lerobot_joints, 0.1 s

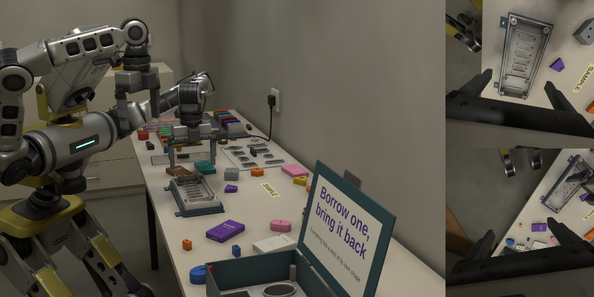R joints 154 13 -125 71 -29 102 -136, 394 -85 1110, 0 0 -100, 0 100 0, 110. L joints 118 44 -96 111 114 -96 22, 379 159 915, 0 0 -100, 71 70 0, 110. Torso joints 229. Base. Camera 1204 -1078 1430, -48 82 -30, 87 50 -3
{"right_j1.pos": 154.2, "right_j2.pos": 12.9, "right_j3.pos": -125.0, "right_j4.pos": 71.1, "right_j5.pos": -28.8, "right_j6.pos": 101.7, "right_j7.pos": -135.7, "right_grip.pos": 100, "left_j1.pos": 118.2, "left_j2.pos": 44.0, "left_j3.pos": -96.1, "left_j4.pos": 111.2, "left_j5.pos": 113.8, "left_j6.pos": -95.6, "left_j7.pos": 21.7, "left_grip.pos": 100, "t1.pos": 229.4, "forward.pos": 0.0, "left.pos": 0.0, "turn_left.pos": 0.0}

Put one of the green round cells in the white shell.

{"right_j1.pos": 154.2, "right_j2.pos": 12.9, "right_j3.pos": -125.0, "right_j4.pos": 71.1, "right_j5.pos": -28.8, "right_j6.pos": 101.8, "right_j7.pos": -135.7, "right_grip.pos": 100, "left_j1.pos": 118.2, "left_j2.pos": 44.0, "left_j3.pos": -96.2, "left_j4.pos": 111.2, "left_j5.pos": 113.8, "left_j6.pos": -95.5, "left_j7.pos": 21.7, "left_grip.pos": 100, "t1.pos": 229.4, "forward.pos": 0.0, "left.pos": 0.0, "turn_left.pos": 0.1}
